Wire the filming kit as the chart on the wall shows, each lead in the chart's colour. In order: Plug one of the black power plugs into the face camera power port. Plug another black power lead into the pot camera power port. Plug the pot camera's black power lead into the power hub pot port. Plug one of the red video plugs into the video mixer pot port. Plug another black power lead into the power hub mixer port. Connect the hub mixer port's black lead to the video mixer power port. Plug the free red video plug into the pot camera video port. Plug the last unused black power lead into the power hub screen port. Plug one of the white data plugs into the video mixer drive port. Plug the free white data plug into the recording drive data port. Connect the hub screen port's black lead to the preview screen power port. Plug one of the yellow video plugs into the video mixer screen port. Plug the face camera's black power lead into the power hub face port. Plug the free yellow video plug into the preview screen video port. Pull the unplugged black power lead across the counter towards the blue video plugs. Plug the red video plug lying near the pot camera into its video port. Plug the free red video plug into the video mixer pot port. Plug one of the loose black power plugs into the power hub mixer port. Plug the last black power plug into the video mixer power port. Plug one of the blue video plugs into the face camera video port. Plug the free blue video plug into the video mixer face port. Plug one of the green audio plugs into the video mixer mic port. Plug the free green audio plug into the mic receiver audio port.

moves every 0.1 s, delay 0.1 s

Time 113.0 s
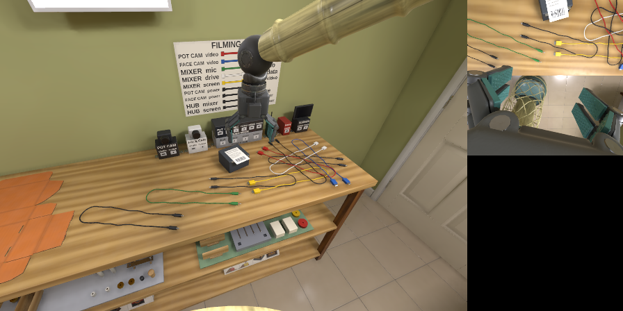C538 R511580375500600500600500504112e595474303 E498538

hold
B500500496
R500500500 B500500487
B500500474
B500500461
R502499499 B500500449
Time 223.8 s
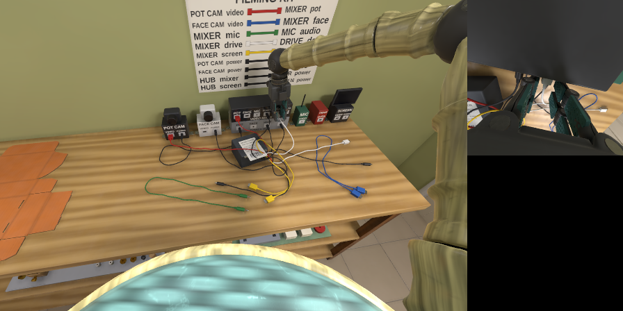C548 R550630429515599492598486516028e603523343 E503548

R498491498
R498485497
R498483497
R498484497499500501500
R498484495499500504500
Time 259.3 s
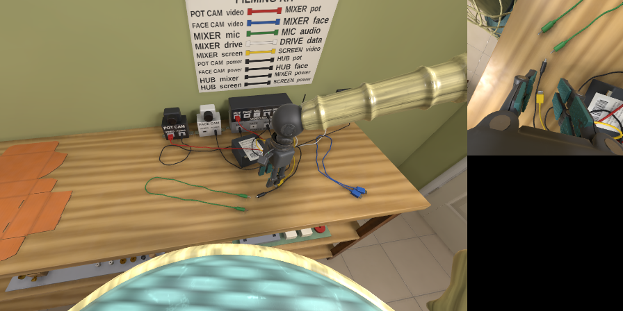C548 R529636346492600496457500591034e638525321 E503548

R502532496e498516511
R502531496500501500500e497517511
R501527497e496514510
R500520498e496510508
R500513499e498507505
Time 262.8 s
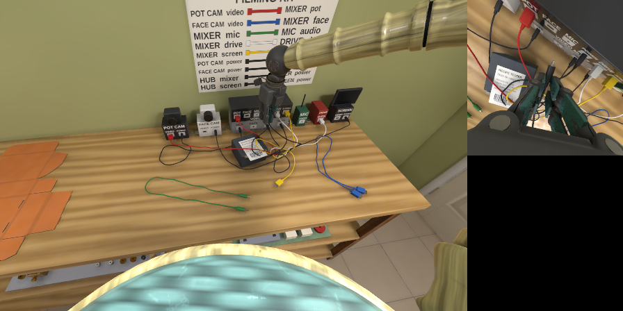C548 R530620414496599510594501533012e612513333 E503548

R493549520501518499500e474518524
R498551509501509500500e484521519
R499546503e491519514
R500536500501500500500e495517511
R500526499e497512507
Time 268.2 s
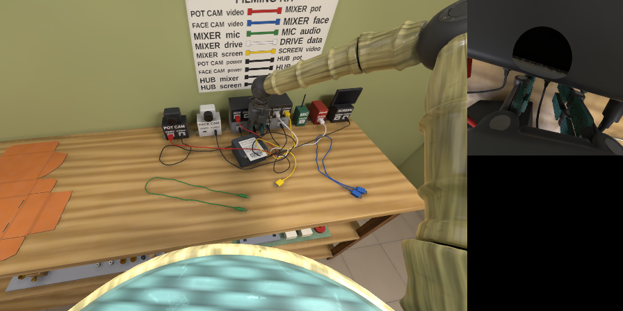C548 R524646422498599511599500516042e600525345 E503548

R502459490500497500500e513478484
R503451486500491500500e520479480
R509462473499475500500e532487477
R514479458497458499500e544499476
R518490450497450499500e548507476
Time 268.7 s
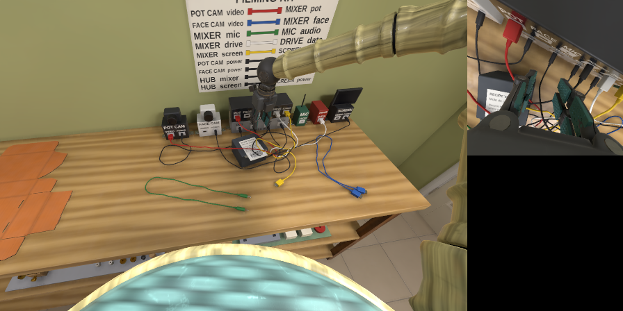C548 R529627410495599509586499550042e614517334 E503548

R518494449497448499500e546510476
R517498448498448498500e542512476
R517501447498447498500e538513477
R517504448498447498500e534514478
R518508449498448498500e531514479
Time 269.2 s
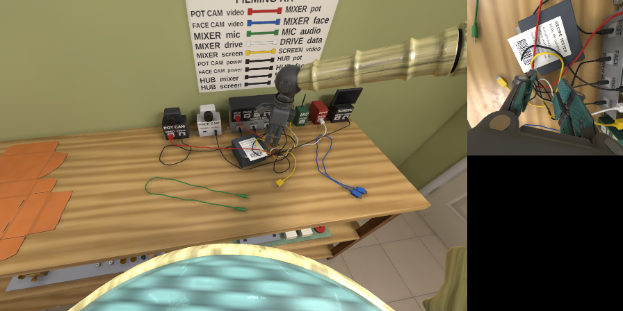C548 R538626383494600502506499600042e636522321 E503548

R517512453499452498500e527515482
R514515458499457498500e523514485
R511515466499466498500e516512489
R508513474500474499500e512509491
R504507486500485499500e506505496
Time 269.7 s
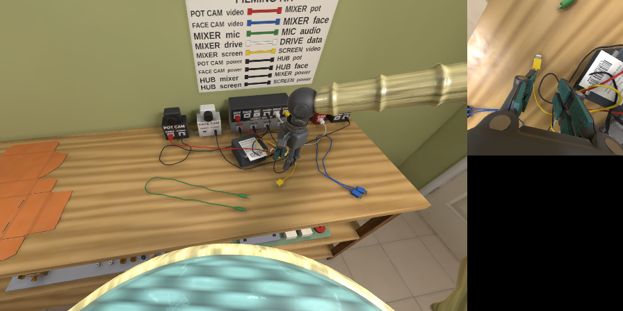C548 R546632362497600499438499578042e647529313 E503548

R501502495
hold
hold
R501509499499501500506
R502520497500502500500
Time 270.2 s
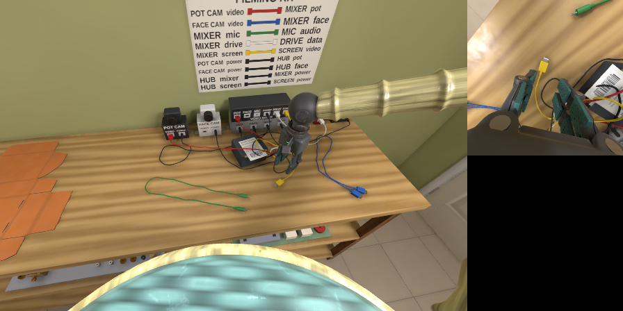C548 R546634361498600498435500576042e648530313 E503548

R502529496500503500500
R502532496500503500500e500516508
R501530497500502500500
R501527497
R500520499500501500500
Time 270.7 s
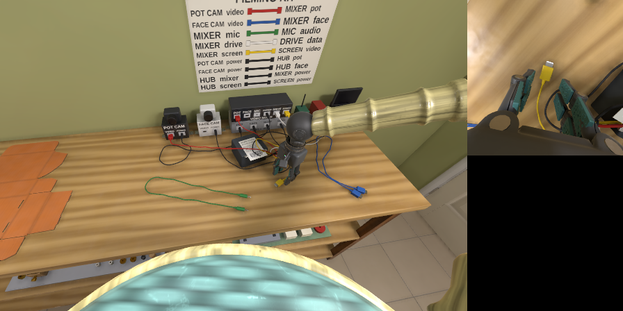C548 R547650359498600498438500579048e646536318 E503548

R500514499
R500506500
hold
R500503499500500500500
hold
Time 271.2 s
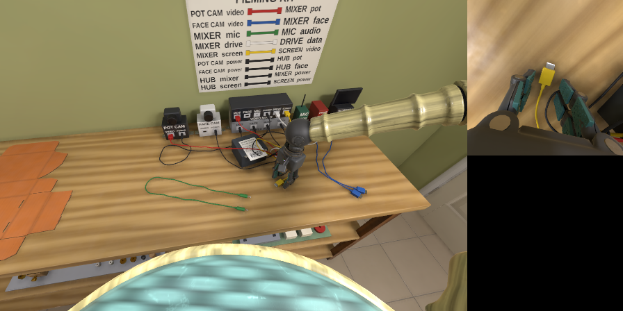C548 R547653359497600498439500579048e646538319 E503548

R500502499499500500460
R500502499499500500460
R500502499499500499460
R501503498499500499469
hold
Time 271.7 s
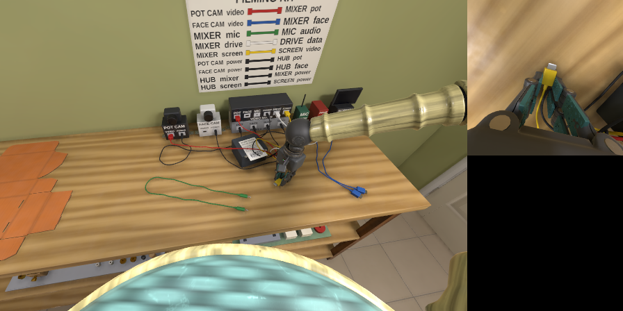C548 R547653359497600498439499579020e646538319 E503548

hold
hold
hold
R504491501499502499500e505498495
R510479505499505499500e511495487
R523473512500512500500
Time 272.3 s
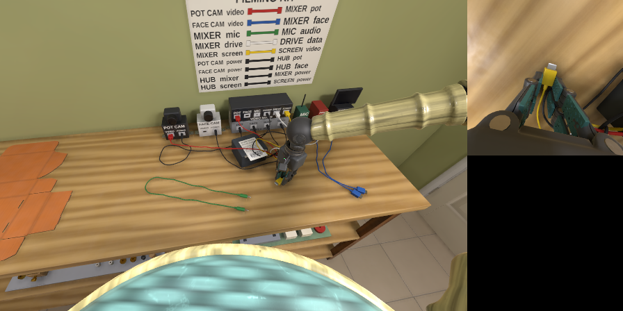C548 R549649360497600498441500581020e648537316 E503548

R536475518500520500500
R543478522500524500500
R544480523500526500500e519499472
R545481524500526499500e518502474
R545483525500526499500e515502478
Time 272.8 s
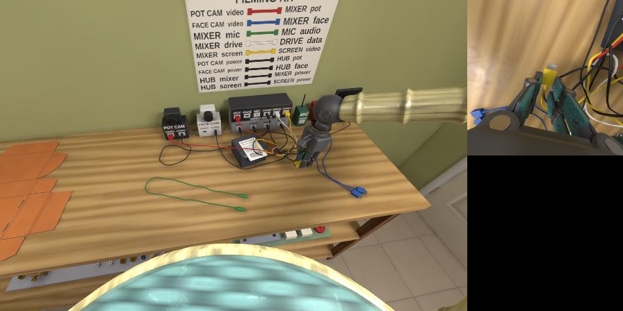C548 R572637372496600499481500598020e660536300 E503548

R545485526500526499500e511501482
R545487527500526499500e508501486
R545490528500526499500e506501490
R544491530500526499500e504501494
R544493532500526499500e501501499
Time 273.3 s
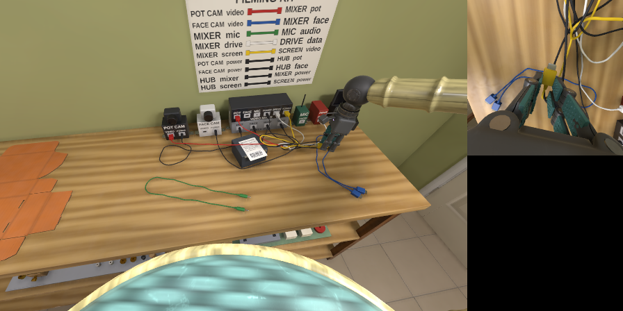C548 R597631387496600500531501595020e665537293 E503548

R544496532501525498500e498500503
R544498533501525498500e497501506
R545500533500525498500
R549501533500525497500
R552500533500526497500
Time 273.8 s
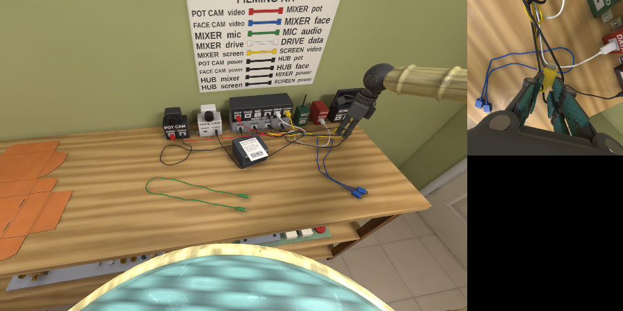C548 R619630406496600502571502571020e663538296 E503548

R548497535500527498500e490500516
R538498538500528498500e486502523
R527510538501529497500e483505528
R522523534501528496500
R519534524501521497500
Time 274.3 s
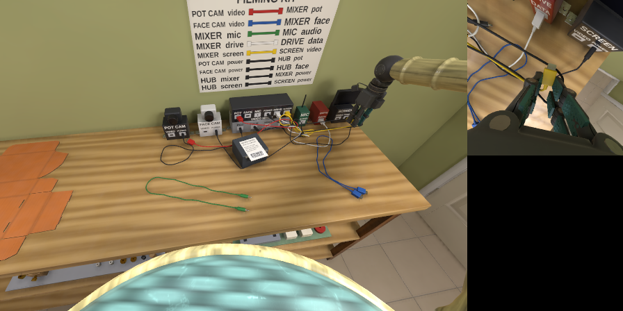C548 R636634425497600502596503528020e656541310 E503548

R517537516501513497500
R514531512
R504520512502503498500
R498509509
hold
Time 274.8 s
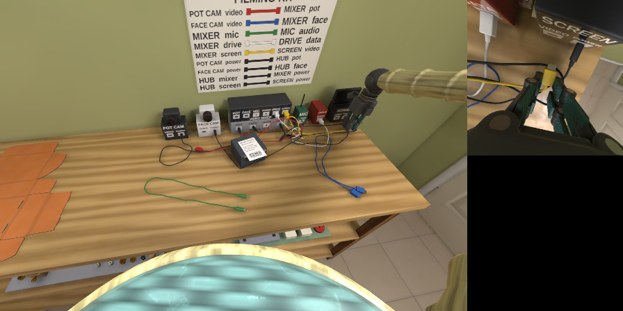C548 R639647432499600503599501515020e650546318 E503548

R496500501500499499500
hold
R498501500
R500500499
hold
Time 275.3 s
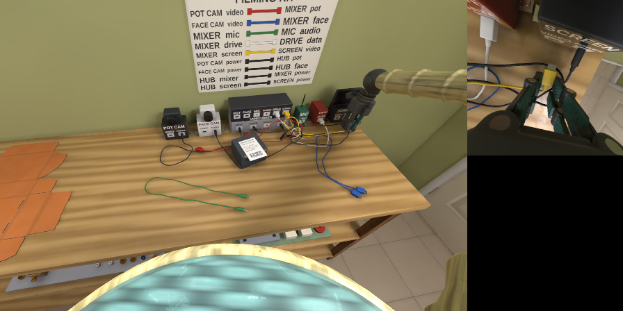C548 R638647432499600503599500516020e649546318 E503548

R499499500
R496500505e498504503
R493500510
R493500512
R494499512
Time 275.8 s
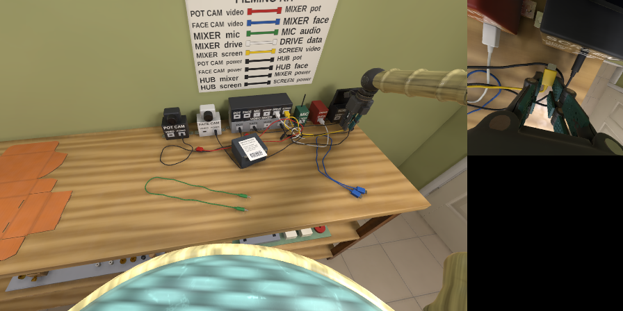C548 R636647436499600503599500516020e647547321 E503548

R495499509
R497499507
R499499505
R499499504
R499499504
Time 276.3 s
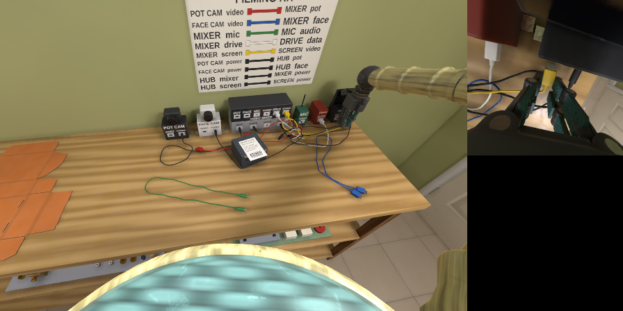C548 R635647439499600503599500516020e644548324 E503548

R499499504
R499499504
R498500505
R499500505
R499499507
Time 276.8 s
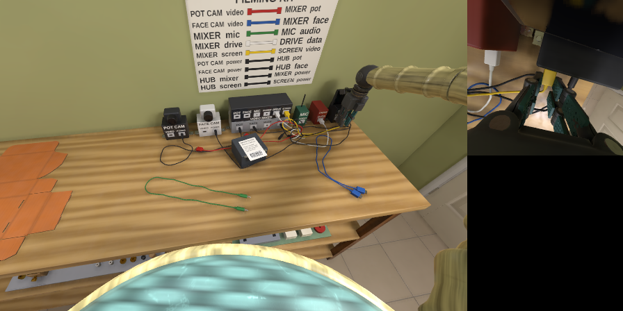C548 R635647442499600502599500516020e642549327 E503548

R499499507
R499499509
hold
hold
R500500503504501500500
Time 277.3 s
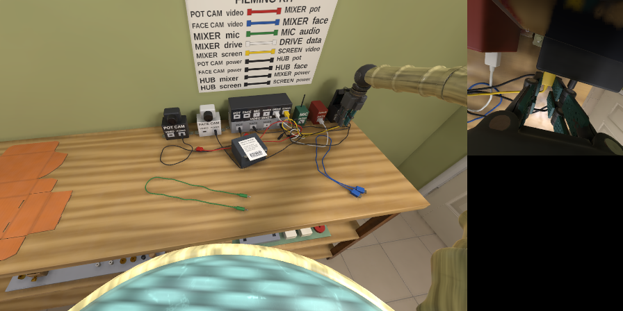C548 R635647442500600501599500517020e641550329 E503548

R500502499505501500500
R500503498506501501500
R500503498507500501500e515502486
R499503499506500501500
R499502500504500501500
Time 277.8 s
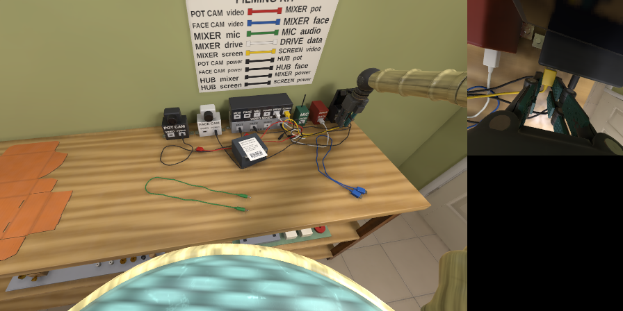C548 R635649441499599512599499516020e647549322 E503548

R498501502
R499501503
R498501505500499501500
R499501507
R499501508
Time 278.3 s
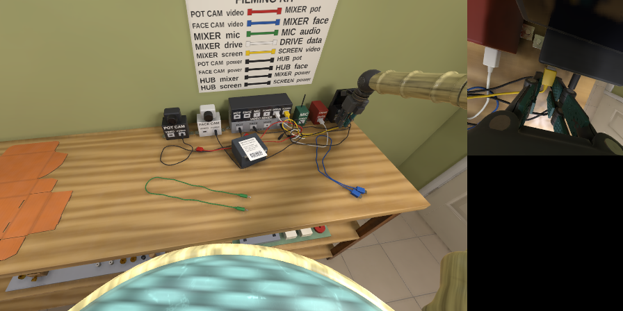C548 R635649442498599513599500516020e647549323 E503548

R499501509
hold
R499501508
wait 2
R499500504501500500500
R500499501499500500500
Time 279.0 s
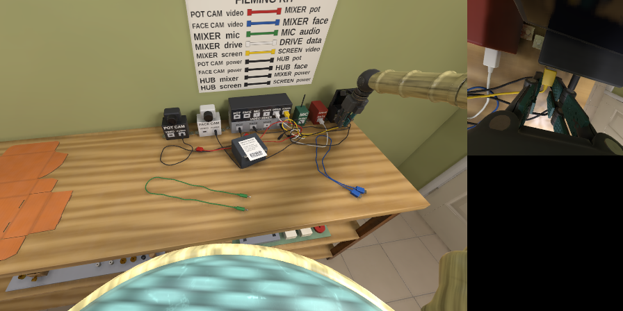C548 R635649442498599512599500516020e647549323 E503548

R500497500493500499500
R499495501488500498500
R498494503489500498500
R499495502492500498500
R500497502
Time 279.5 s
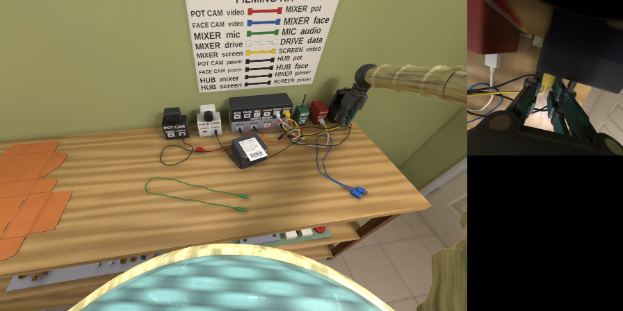C548 R635647441501600496599500516020e638550330 E503548

R500498503
R499498505
R499498506
R499498508
R499499508
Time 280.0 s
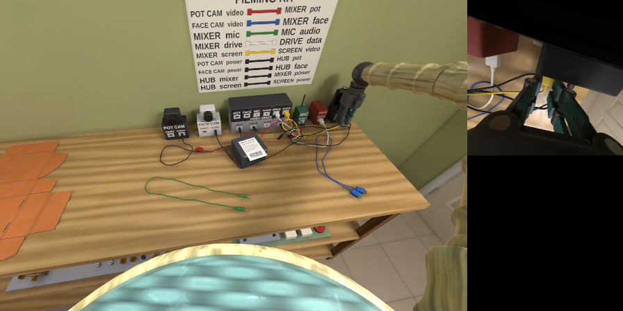C548 R634647442501600493599500517020e636551333 E503548

R499499508
R499499508
hold
hold
hold
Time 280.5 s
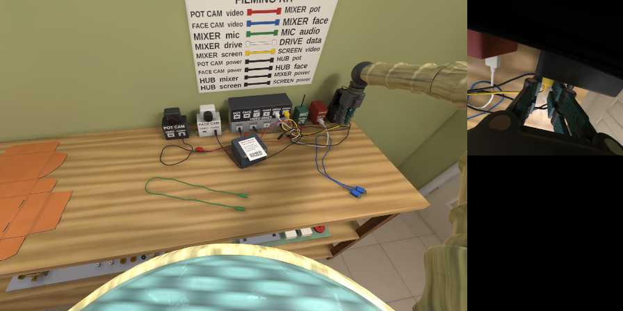C548 R634647443502600493599500517020e636551333 E503548

hold
R500499504
R502499501502501501500
R502499498501501505500
R501499496500501509500
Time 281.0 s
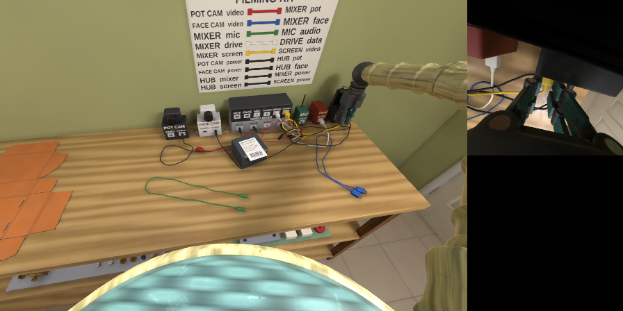C548 R635647442501600494599500516020e638551331 E503548

R501498496500500507500
R501498497499500504500
R500498498
R500498500
R500498502
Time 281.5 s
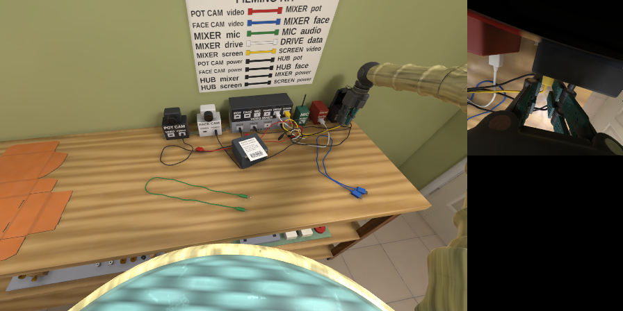C548 R635647442494600494598507516020e639552330 E503548

R500499503
R500499506
R499499508
Re498506504
hold
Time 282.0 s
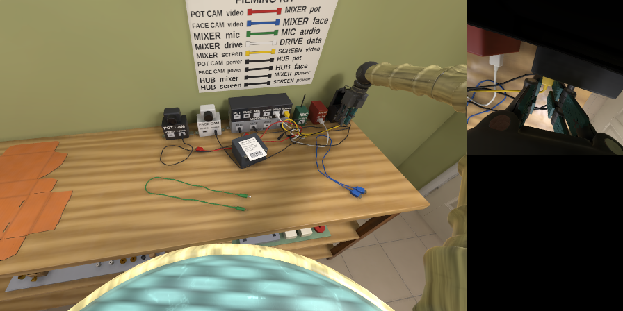C548 R635647443494599492598508517020e637554333 E503548

R499499507
hold
hold
R497500504
R496500500503501500500
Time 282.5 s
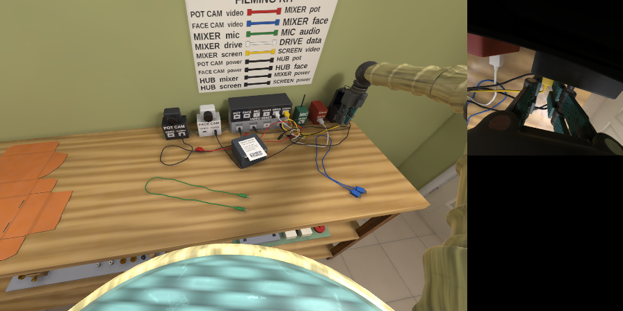C548 R635647443494599492598507516020e637554333 E503548

R497500497503501492500
R498499495503500485500
R498499496502499488500
R499498497
R500498499
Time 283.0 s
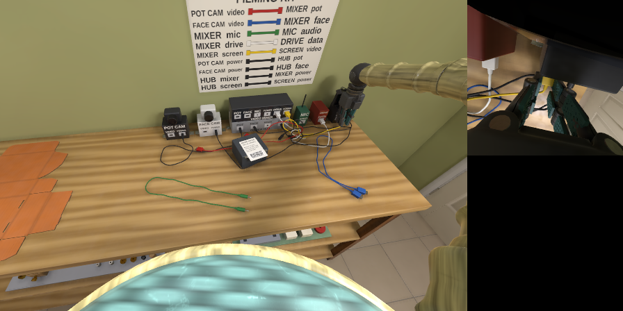C548 R634647441509600497599492515020e637547330 E503548

R500498500
R500498502
R499498504
R498498507
R498498508
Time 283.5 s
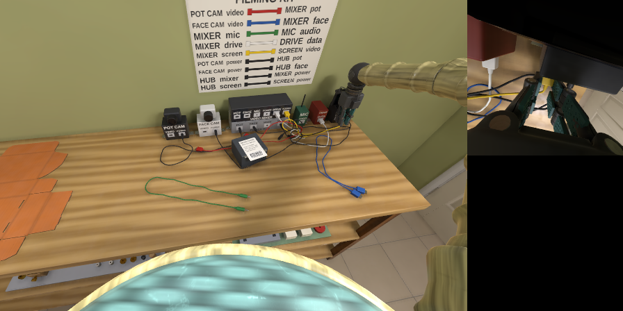C548 R634647443508600495598493516020e635548333 E503548

R499498508
Re500502501
R499499508
R498499508
hold
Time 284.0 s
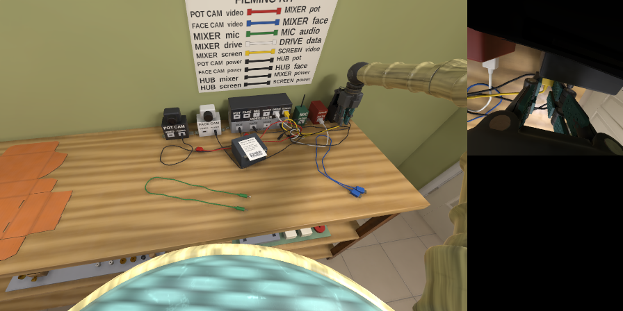C548 R634647443509599494598492516020e635549334 E503548

R499499508
R499499507
R500499504
R500499499
R500499495
R500498490
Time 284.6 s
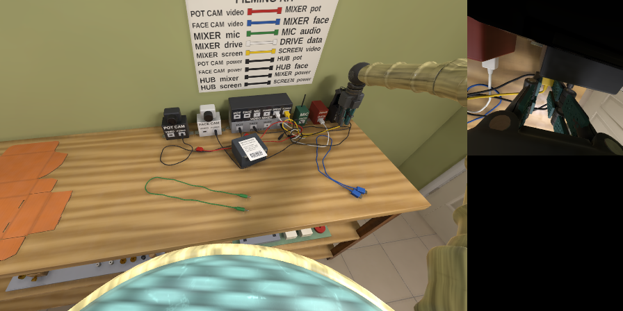C548 R634647441509600496598492516020e637547330 E503548

R500498486
R502498480
R503497476
R503496481
R500499495
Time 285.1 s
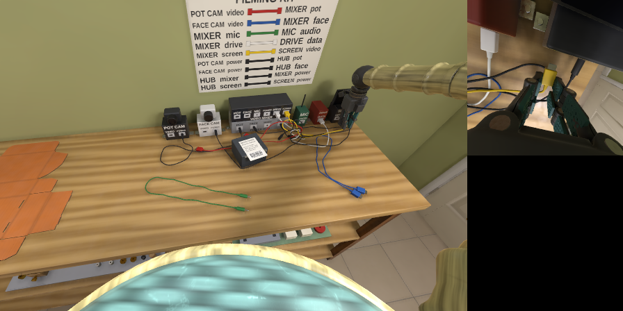C548 R636646435510599497598491516020e642544326 E503548

R497503502
hold
hold
hold
hold
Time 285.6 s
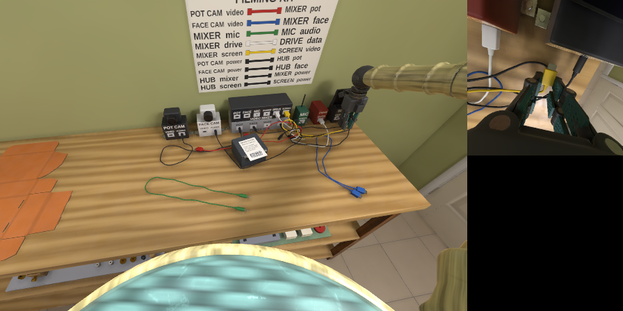C548 R635646435510599496598491516020e642544326 E503548

hold
R504502499504499501500e511504491
R507503498508499501500
R506502497507499501500
hold
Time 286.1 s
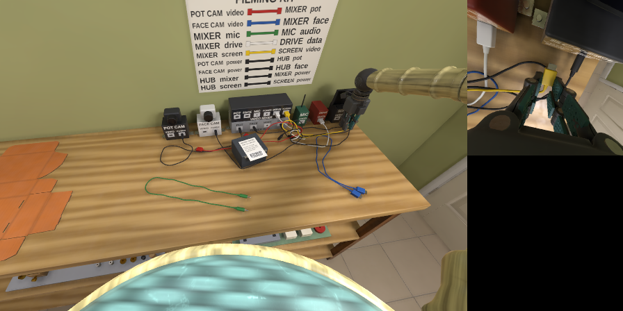C548 R637648434508600504598491516020e646544321 E503548

hold
hold
hold
hold
R501499499
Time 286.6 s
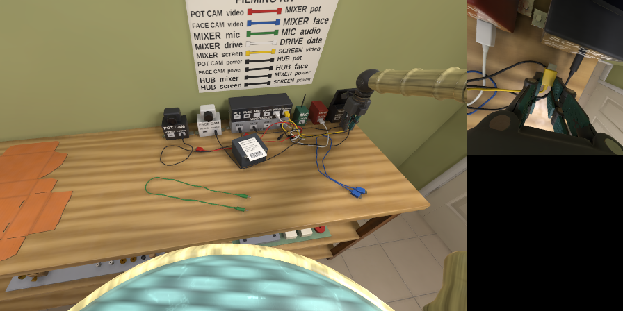C548 R637648434508600505598491516020e646544321 E503548

hold
hold
hold
hold
R498500503
R496500507
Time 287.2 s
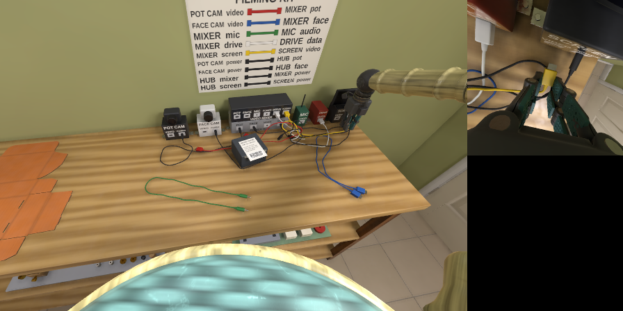C548 R637648434508600505598491516020e646544321 E503548

R495500510
R495500510
R497499509
R498498507
R498499506
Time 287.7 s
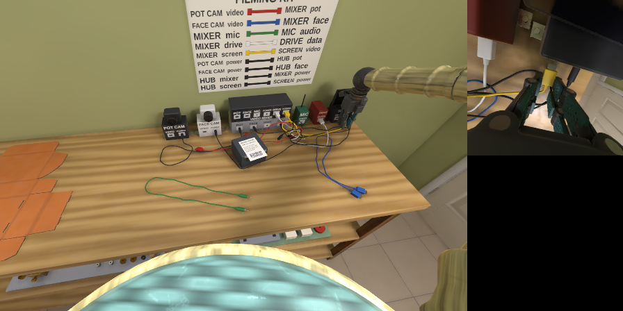C548 R635648439508600504598491517020e642546325 E503548

R498499505
R499499504
R499500503
R499500504
R498500507
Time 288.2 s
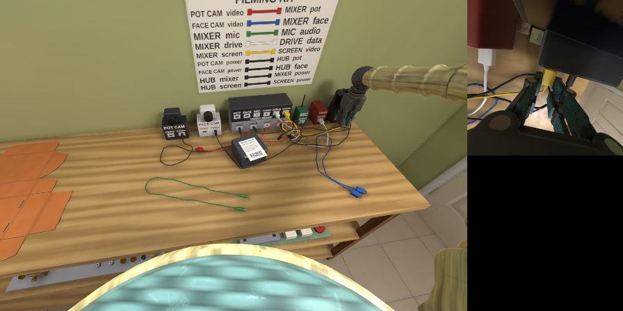C548 R635648441508600504598491516020e641546327 E503548

R498500509
R498500510
R498500512
R497500514
R497500515
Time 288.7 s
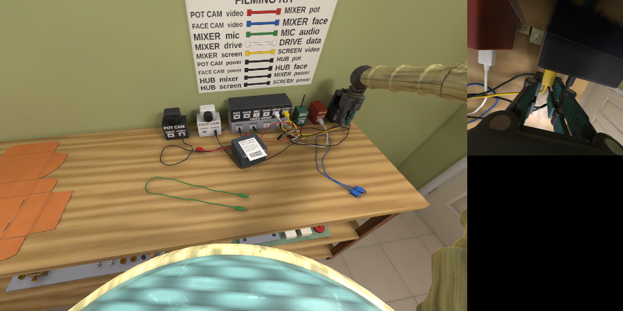C548 R635648442508600501598492516020e639547330 E503548

R497500514504500500500
hold
hold
R498500507
R499499501e510498491
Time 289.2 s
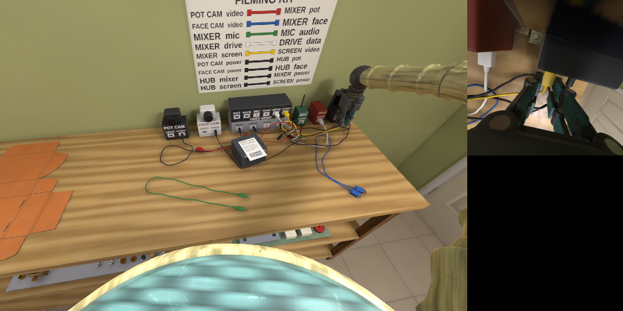C548 R635648442509600502598491516020e639547329 E503548

R499498500
hold
R496498502
R497499501501500500500
R498500501
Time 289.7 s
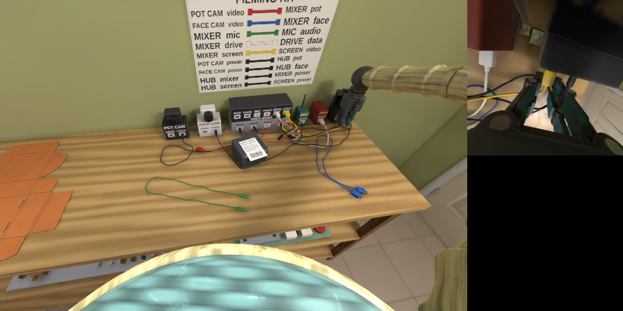C548 R635648441509600504598491515020e641546326 E503548

R500502501
R501502501
R501501501
R501499501
R501498502
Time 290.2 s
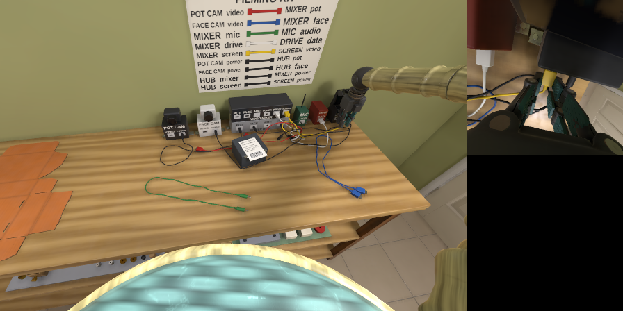C548 R636648441508600505598491516020e642547326 E503548

R500497502
R500496501
R499496501
R497496501
R496498501
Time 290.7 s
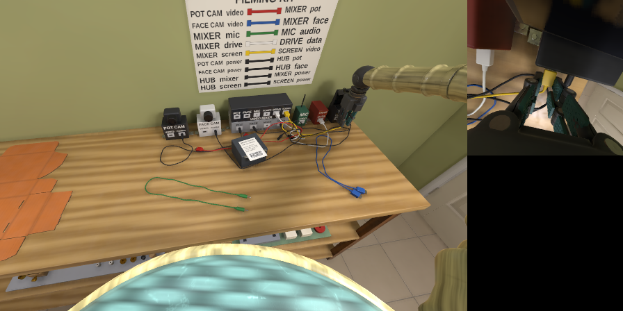C548 R635647441508600504598491516020e641546327 E503548

R496500501
R496501500
R497502501
hold
R500501503
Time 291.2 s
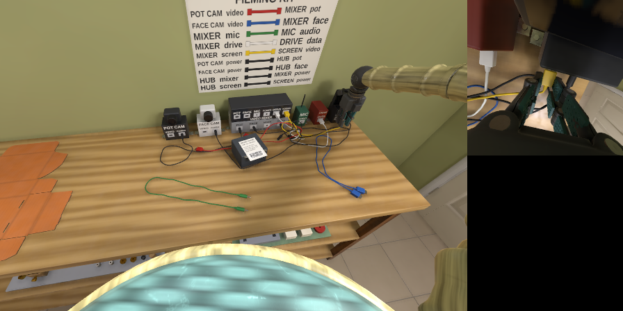C548 R635648441508600505598491515020e641546327 E503548

R500500504
R500500506
R499500508
R499500509
hold
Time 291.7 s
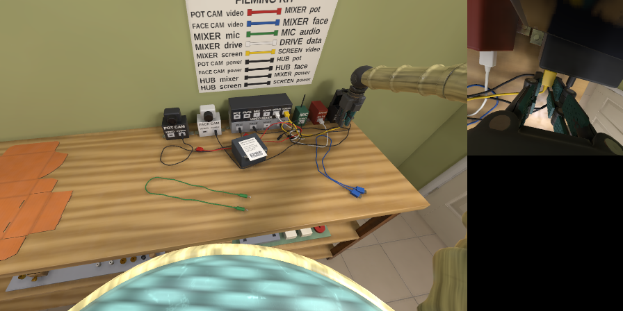C548 R635648442508600503598492516020e640547329 E503548

R500500509
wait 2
R500501505
R500501501
R499499500
R497498501
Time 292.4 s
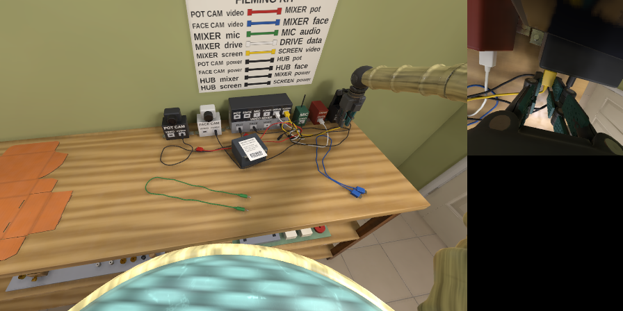C548 R635648441508600504598491515020e641546327 E503548

R496499502
R495500502
R497502501
R499504502
R502504502
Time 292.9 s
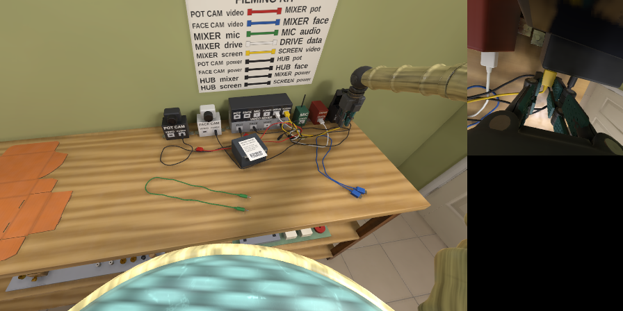C548 R634648441508600505598491515020e641546327 E503548

R504503501
R505501501
R507500501
R506498501
R507496501
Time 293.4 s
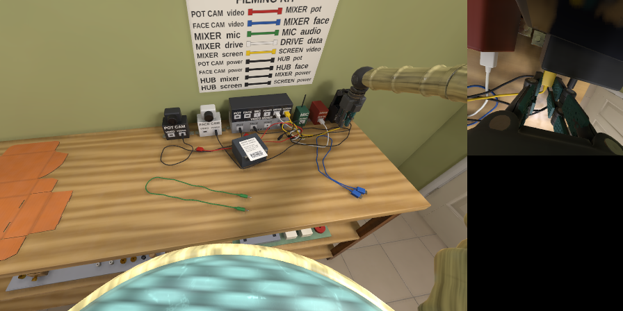C548 R635648441507600504598492518020e641546327 E503548

R505494501
R503493500e503499497
R501494500e503498496
R499495500
R496497501
